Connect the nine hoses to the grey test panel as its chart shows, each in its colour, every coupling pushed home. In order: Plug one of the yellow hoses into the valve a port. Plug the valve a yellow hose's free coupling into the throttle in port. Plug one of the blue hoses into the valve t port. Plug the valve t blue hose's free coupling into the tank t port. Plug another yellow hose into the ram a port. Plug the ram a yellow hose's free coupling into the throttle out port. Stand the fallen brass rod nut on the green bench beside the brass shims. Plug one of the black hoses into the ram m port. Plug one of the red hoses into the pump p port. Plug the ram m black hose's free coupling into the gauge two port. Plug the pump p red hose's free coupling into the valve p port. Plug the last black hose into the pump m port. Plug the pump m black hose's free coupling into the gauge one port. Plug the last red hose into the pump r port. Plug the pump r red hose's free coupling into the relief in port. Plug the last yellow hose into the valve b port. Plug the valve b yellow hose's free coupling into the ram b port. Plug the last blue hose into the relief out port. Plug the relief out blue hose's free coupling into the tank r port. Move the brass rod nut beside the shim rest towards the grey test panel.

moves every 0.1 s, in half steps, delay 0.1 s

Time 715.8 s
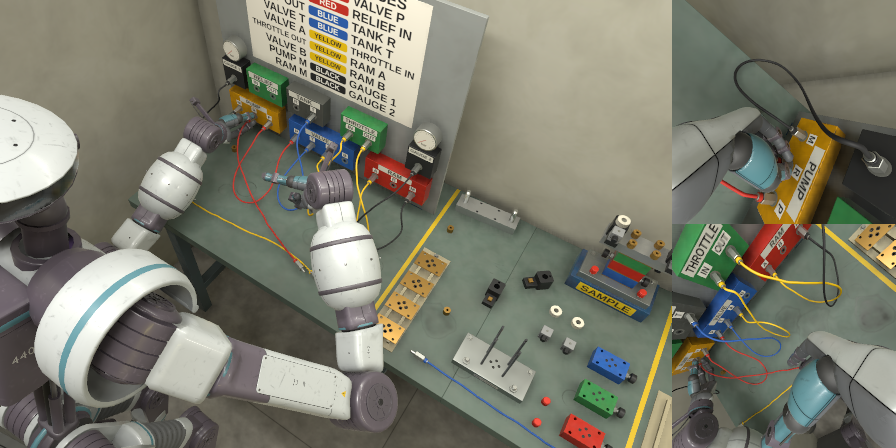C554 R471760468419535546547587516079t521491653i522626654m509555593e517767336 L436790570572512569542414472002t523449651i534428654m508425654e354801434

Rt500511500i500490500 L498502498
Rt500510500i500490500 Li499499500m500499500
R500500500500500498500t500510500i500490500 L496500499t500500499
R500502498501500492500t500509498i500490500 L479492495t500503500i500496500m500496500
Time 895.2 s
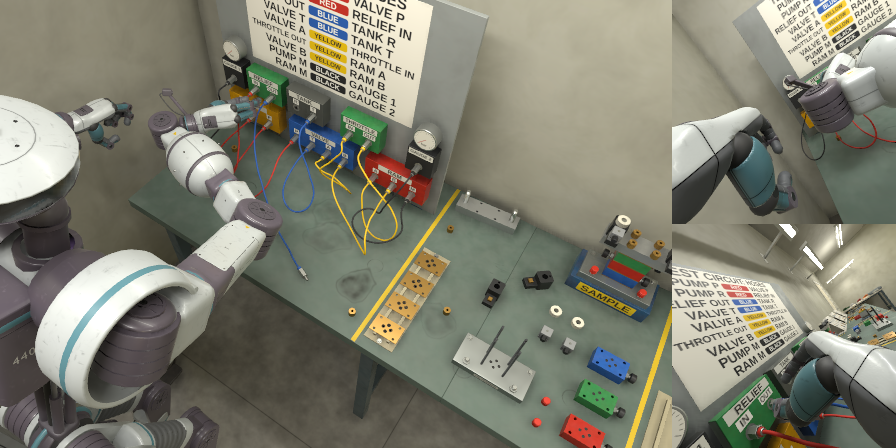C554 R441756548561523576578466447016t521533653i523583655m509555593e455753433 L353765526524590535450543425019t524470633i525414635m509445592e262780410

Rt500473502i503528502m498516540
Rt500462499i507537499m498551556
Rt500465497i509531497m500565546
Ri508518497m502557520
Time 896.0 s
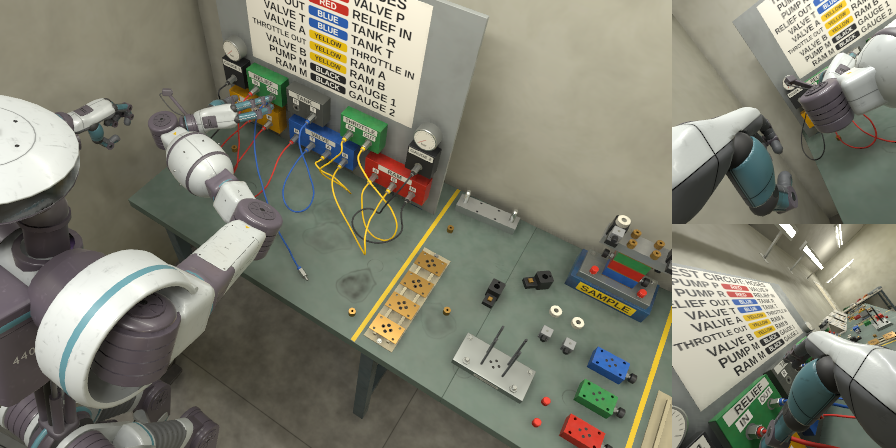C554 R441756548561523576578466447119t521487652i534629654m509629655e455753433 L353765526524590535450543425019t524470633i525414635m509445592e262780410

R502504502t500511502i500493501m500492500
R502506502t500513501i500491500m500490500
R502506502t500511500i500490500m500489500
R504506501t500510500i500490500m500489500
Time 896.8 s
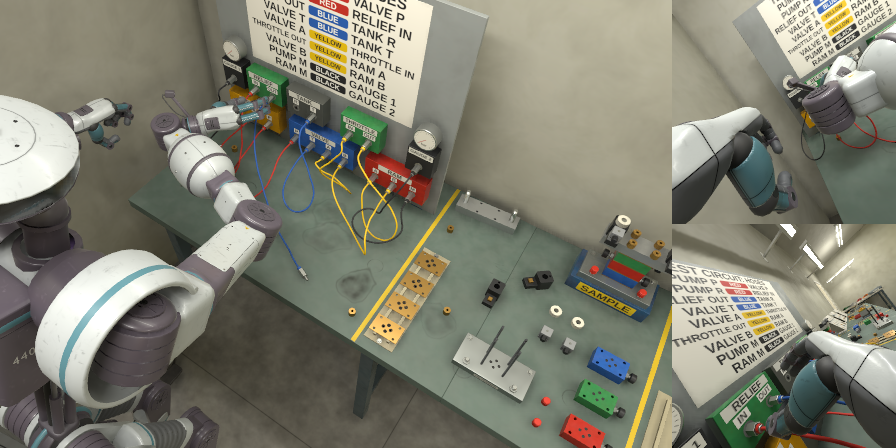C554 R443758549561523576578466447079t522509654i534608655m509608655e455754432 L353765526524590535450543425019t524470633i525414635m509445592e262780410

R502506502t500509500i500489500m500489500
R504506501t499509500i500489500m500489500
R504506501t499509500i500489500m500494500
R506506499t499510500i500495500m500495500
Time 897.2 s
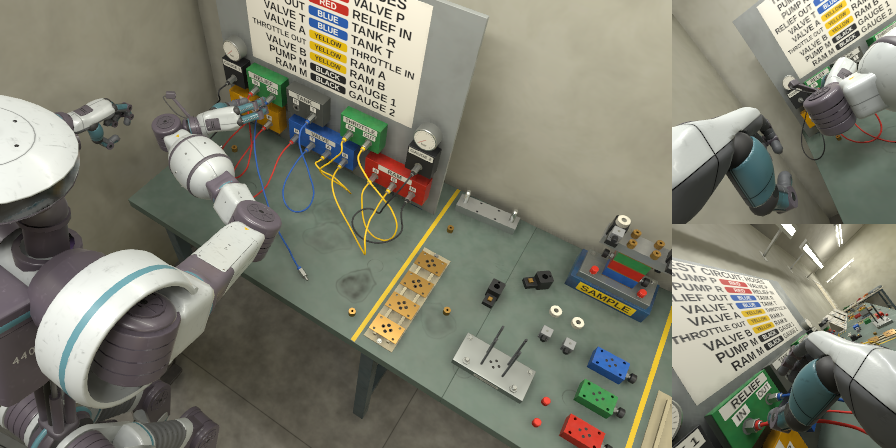C554 R443760549561523576578466447054t522518654i534593655m509592655e454754432 L353765526524590535450543425019t524470633i525414635m509445592e262780410

R506506499t499499499i500499500m500499500
Rt499506498i500497499m500495499
Rt498502499i500498500m500498500
Rt498507500i500498500m500498500
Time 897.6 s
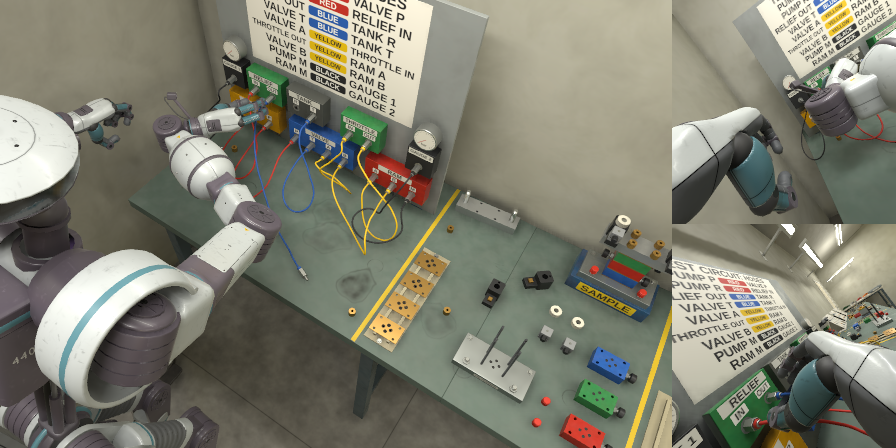C554 R443760549561523576578466447048t524519653i534588654m509588654e455755432 L353765526524590535450543425019t524470633i525414635m509445592e262780410

R502502500t498516498i499495499m500495498
Rt499526496i499490498m499490497
Rt497506499i500499500m500499500
Rt499507499i500496500m500496500
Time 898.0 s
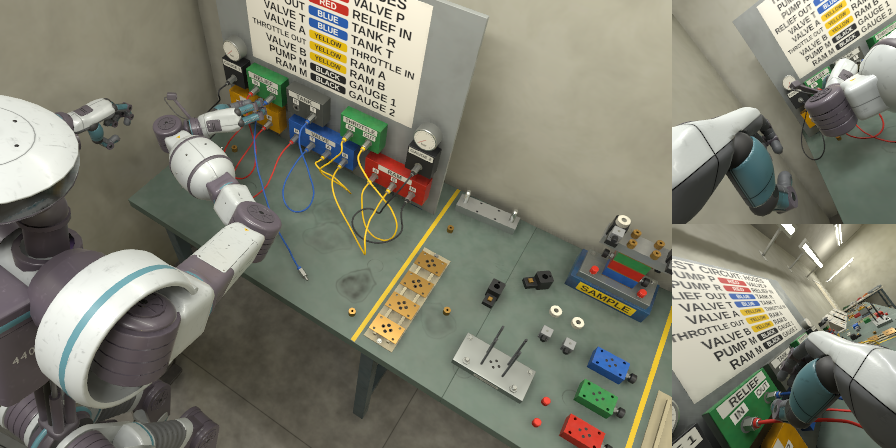C554 R444761549561523576578466447024t523536651i533581653m509580652e454755432 L353765526524590535450543425019t524470633i525414635m509445592e262780410

Rt499492502i501506501m500506502
hold
hold
hold
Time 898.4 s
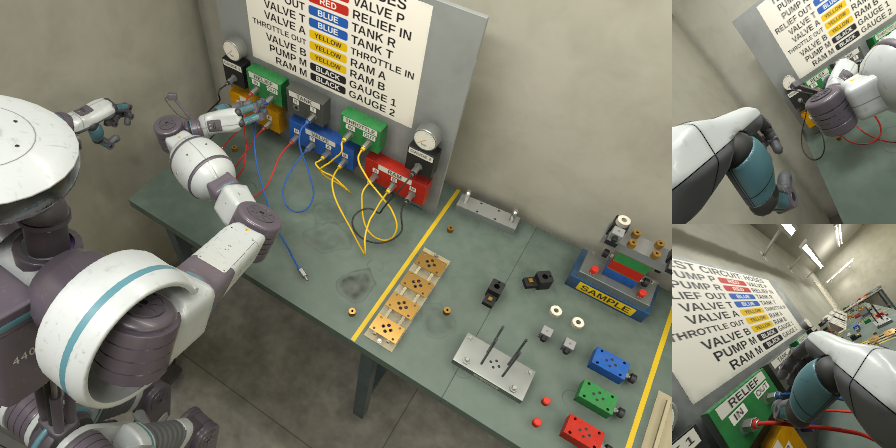C554 R444761549561523576578466447035t521530653i534586654m509586654e455755432 L353765526524590535450543425019t524470633i525414635m509445592e262780410

R502502502505500505500
R507502503508500511500
R507504503510500515500
R507504503513498516500
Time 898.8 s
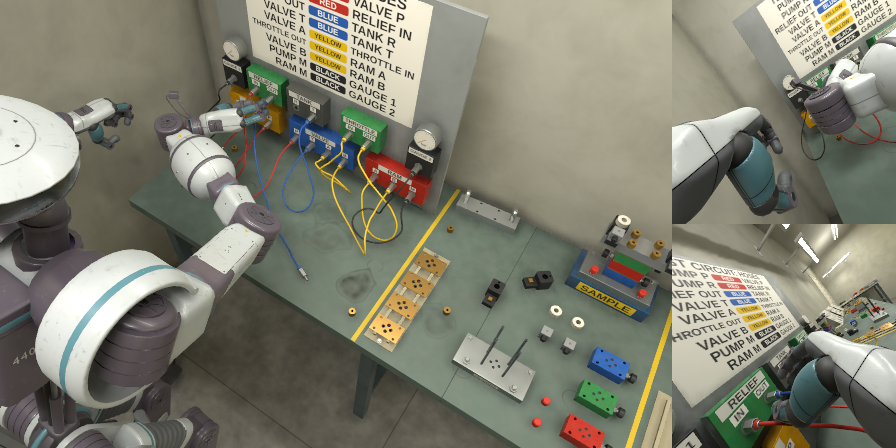C554 R444761549560523576579472446037t521529653i534587654m509586654e454755432 L353765526524590535450543425019t524470633i525414635m509445592e262780410

R507504503513498518500
R509504505511500518500
R509504505511500518500e504494501
R507504503513500518500e515486504
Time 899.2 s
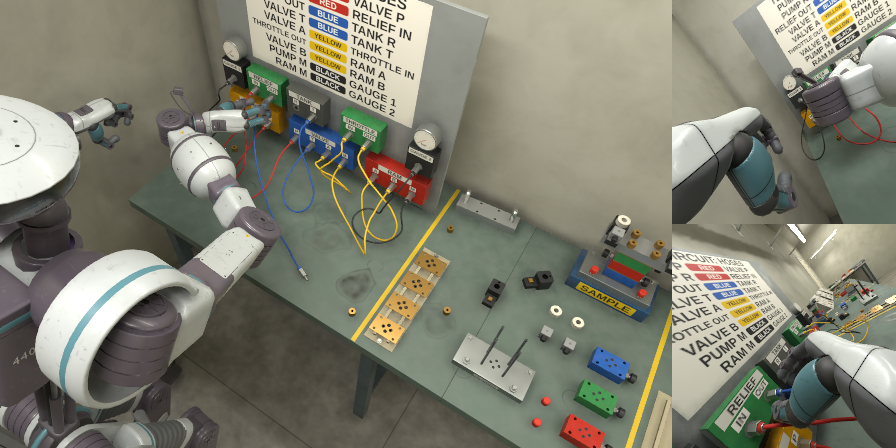C554 R446762550557524579582486445037t521529653i534587654m509586654e453758430 L353765526524590535450543425019t524470633i525414635m509445592e262780410

R509502505513500518500
R511508506511500517500
R515508516508500511500
R516508522
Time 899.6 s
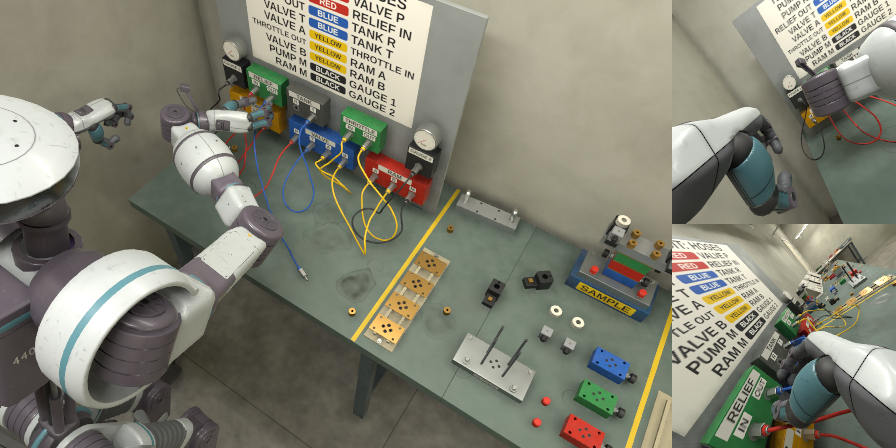C554 R448763552553524581583504444037t521529653i534587654m509586654e455757430 L353765526524590535450543425019t524470633i525414635m509445592e262780410

R511506517
hold
hold
hold
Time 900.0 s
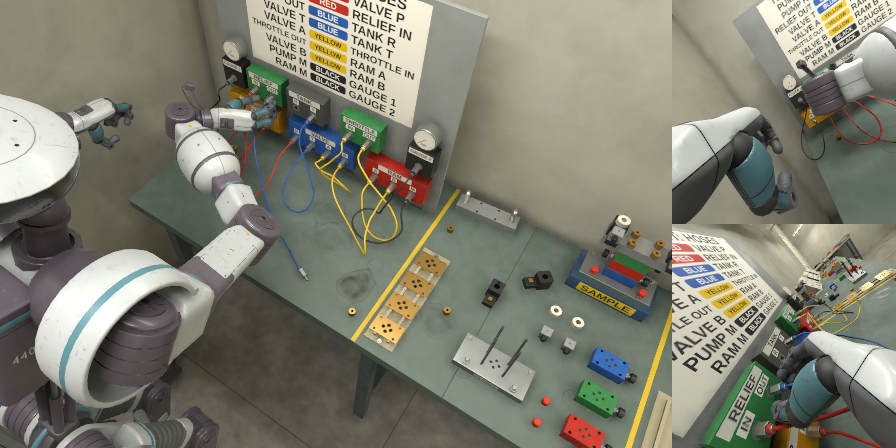C554 R450764555553524581583505444037t521529653i534587654m509586654e454756431 L353765527524590535450543425019t524470633i525414635m509445592e262780410

hold
Rt500503500m500499500
Rt500506500i500496500m500496500
Rt500506500
Rt500505500m500496500
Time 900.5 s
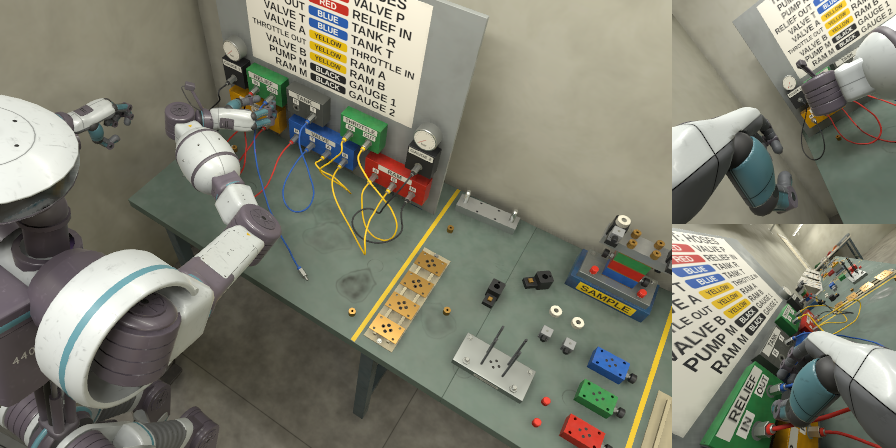C554 R449764555553524581583505444033t521532653i534586654m509585654e454756431 L353765526524590535450543425019t524470633i525414635m509445592e262780410

Rt500504500i500496500m500496500
Rt500504500m500496500
Rt500504500i500496500m501496500
Rt500504500i500496500m501496500
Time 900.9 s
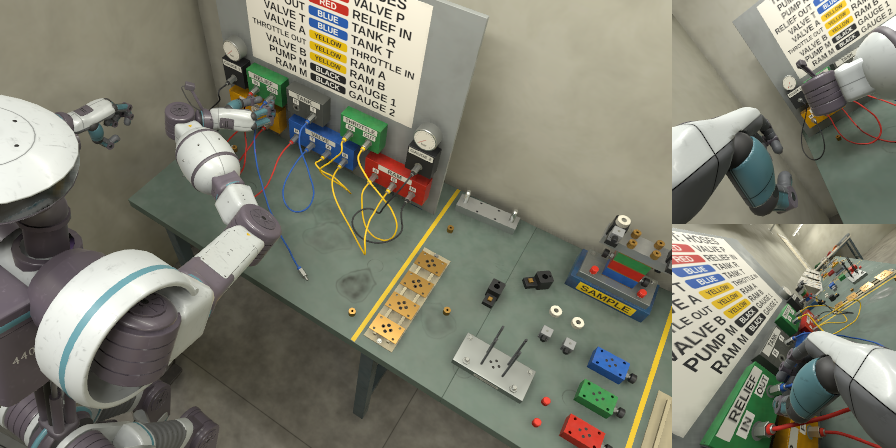C554 R449764555553524581583505444023t522537653i534581654m509580654e454756431 L353765526524590535450543425019t524470633i525414635m509445592e262780410

Rt500504500i500496500m500495500
Rt500504500i500496500m500495500
Rt500504500i500501500m500495500
Rt500504500m500495500
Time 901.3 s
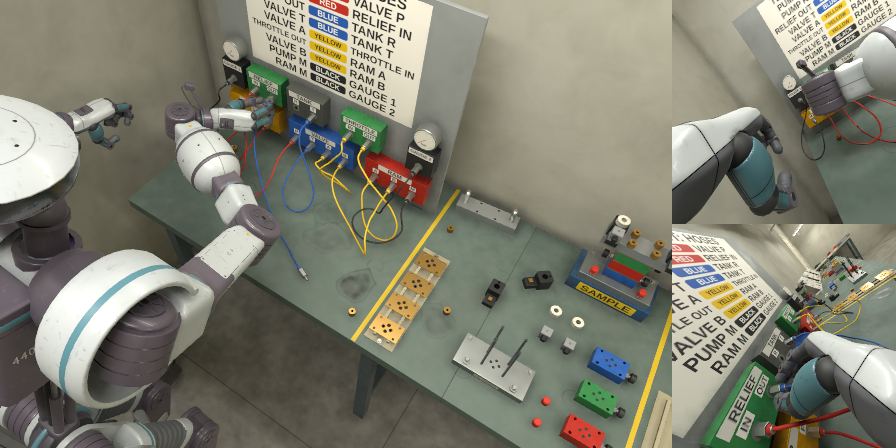C554 R450764555553524581583505444014t522542653i534577655m509575654e454756431 L353765526524590535450543425019t524470633i525414635m509445592e262780410

Rt499504500m500495500
Rt499500500m500495500
Rm500495500
Rt501512496i499494499m499495497
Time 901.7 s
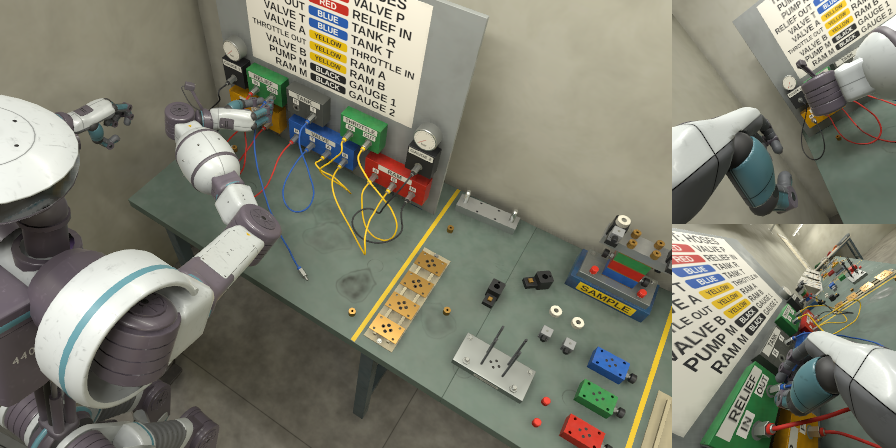C554 R449764555553524581583504444008t522545654i534579655m509569655e454756431 L353765526524590535450543425019t524470633i525414635m509445592e262780410

Rt502523492i498489497m499491495
Rt502517494i499493498m499495496
Rt502516494i498490497m500496498
Rt503517493i498487496m500497498
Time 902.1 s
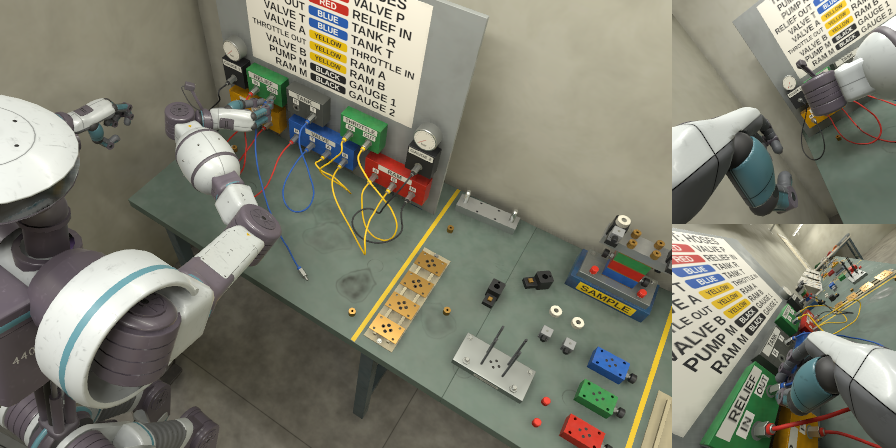C554 R449764555553524581583505444001t521549652i534578655m508562652e454756431 L353765526524590535450543425019t524470633i525414635m509445592e262780410

Rt503518493i498486495m500496498
hold
Ri497486495m499495497
Rt504521492i497485495m499494497
R502502502500500502500t502513495i498491497m500496498
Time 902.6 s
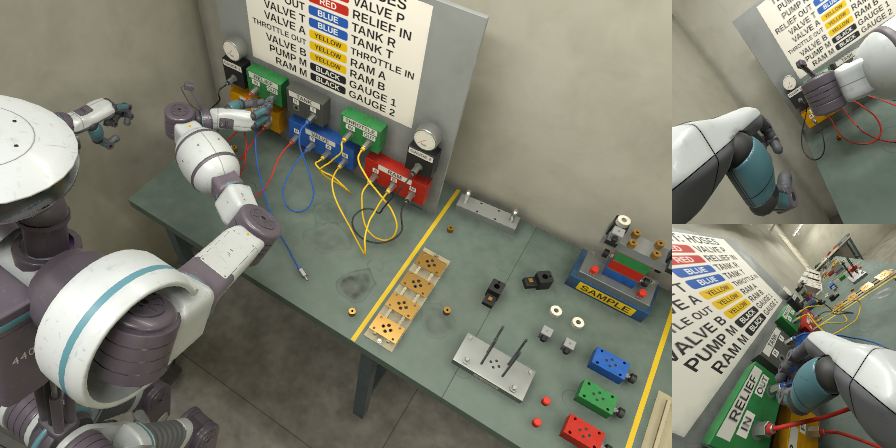C554 R449764555553524581583505444000t521551652i534578654m508562651e454756431 L353765526524590535450543425019t524470633i525414635m509445592e262780410

Rt501501500i500499500m501500500e495506497
Rt500499500i500501500m500501500
R502500502t500499500i500501500
Rt500499500i500501500m500502500
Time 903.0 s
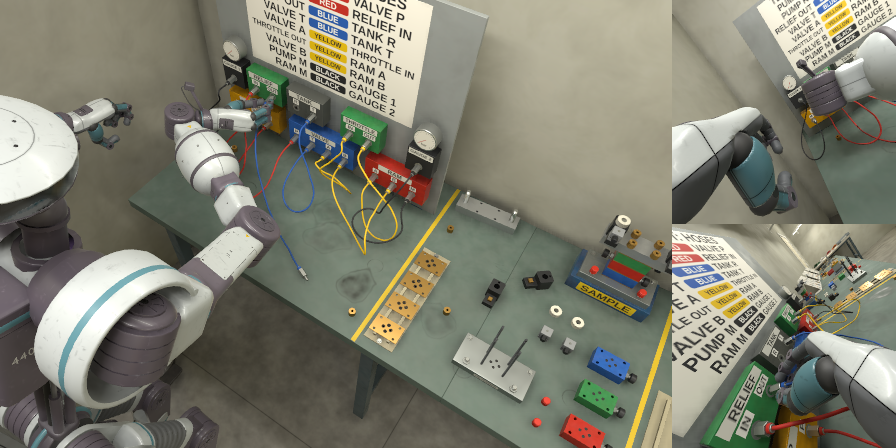C554 R449764554553524581583505444001t521549652i535579654m509563651e453757430 L353765526524590535450543425019t524470633i525414635m509445592e262780410

Ri500501500
Rt499496500i500505500m501506501
R502498502t499489500i499507500m501515502
Rt500489501i498507500m501519504
